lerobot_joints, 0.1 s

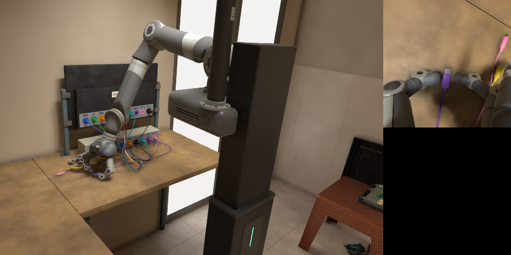R joints 1 76 25 101 -24 2 4, 498 281 8, 0 40 -92, 92 35 16, 24, tips 0 -24 157, 30 120 161, 0 23 160, -30 122 160. Torso joints 975. Base. Camera -623 775 675, 69 -65 -33, -66 -74 8
{"j1.pos": 1.5, "j2.pos": 76.3, "j3.pos": 24.9, "j4.pos": 101.2, "j5.pos": -24.1, "j6.pos": 2.2, "j7.pos": 4.5, "grip.pos": 15, "thumb_x.pos": 0.0, "thumb_y.pos": -23.9, "thumb_z.pos": 156.5, "index_x.pos": 30.3, "index_y.pos": 120.4, "index_z.pos": 160.7, "middle_x.pos": 0.0, "middle_y.pos": 23.0, "middle_z.pos": 160.3, "ring_x.pos": -30.3, "ring_y.pos": 121.7, "ring_z.pos": 159.7, "t1.pos": 974.9, "forward.pos": 0.0, "left.pos": 0.0, "turn_left.pos": 0.0}

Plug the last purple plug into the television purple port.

{"j1.pos": 1.7, "j2.pos": 76.1, "j3.pos": 25.0, "j4.pos": 101.4, "j5.pos": -24.2, "j6.pos": 2.4, "j7.pos": 4.3, "grip.pos": 18, "thumb_x.pos": 0.0, "thumb_y.pos": -27.0, "thumb_z.pos": 157.8, "index_x.pos": 30.3, "index_y.pos": 123.5, "index_z.pos": 157.7, "middle_x.pos": 0.0, "middle_y.pos": 22.8, "middle_z.pos": 160.4, "ring_x.pos": -30.3, "ring_y.pos": 126.0, "ring_z.pos": 155.4, "t1.pos": 974.9, "forward.pos": 0.0, "left.pos": 0.0, "turn_left.pos": 0.0}
